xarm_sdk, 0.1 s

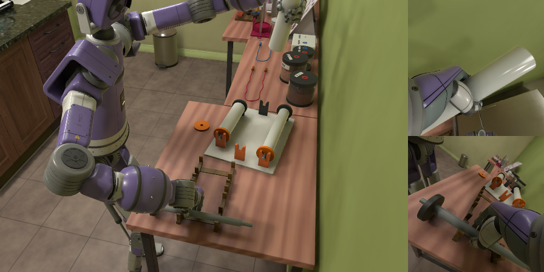R 311 -334 44, -1 -3 -100, 19 98 -3, 20, tips 15 29 124, 21 65 125, 4 65 125, -12 64 122. L 583 33 562, -48 -88 -5, -86 46 21, 15, tips 15 -32 122, 21 -65 124, 4 -59 124, -13 -63 120. Base. Camera 409 -1053 954, -5 77 -64, 100 6 -1
right.set_servo_cartesian([310.9, -333.5, 43.9, -178.3, -0.1, 169.2])
right.set_gripper_position(180)
right.move_thumb(14.8, 29.3, 124.2)
right.move_index(21.3, 64.5, 125.2)
right.move_middle(3.8, 64.8, 125.1)
right.move_ring(-12.4, 64.2, 122.0)
left.set_servo_cartesian([583.1, 32.6, 562.4, 104.4, -77.5, -42.6])
left.set_gripper_position(133)
left.move_thumb(15.2, -31.9, 121.7)
left.move_index(20.8, -65.2, 123.6)
left.move_middle(4.2, -58.8, 124.0)
left.move_ring(-12.6, -63.3, 119.5)
base.move(0.0, 0.0, 0.0)

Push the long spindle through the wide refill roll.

right.set_servo_cartesian([310.7, -333.7, 44.1, -178.3, -0.1, 169.1])
right.set_gripper_position(14)
right.move_thumb(17.8, 56.8, 113.6)
right.move_index(20.2, 48.2, 119.6)
right.move_middle(4.3, 55.7, 122.0)
right.move_ring(-12.5, 59.6, 120.4)
left.set_servo_cartesian([582.6, 32.5, 563.1, 105.1, -77.5, -43.4])
left.set_gripper_position(2)
left.move_thumb(18.2, -51.9, 115.6)
left.move_index(20.1, -48.7, 118.7)
left.move_middle(4.2, -57.3, 123.6)
left.move_ring(-12.3, -60.0, 118.5)
